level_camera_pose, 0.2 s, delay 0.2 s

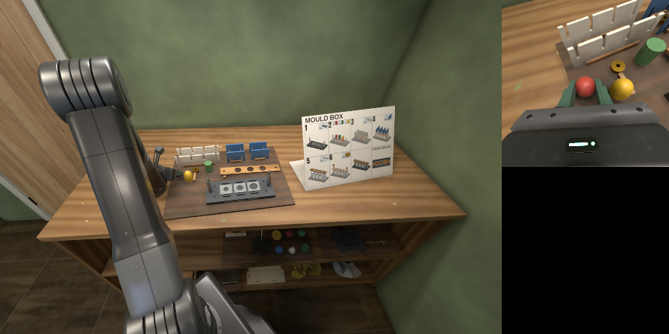R -329 604 635, 16 67 73, 98 0 -21, 36. Base. Head -42 42. Camera 1489, 0 67 74, 100 0 0
R418651409516567573598500479036 B500500500 E500500

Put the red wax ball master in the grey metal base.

R418636408517566573597500477032
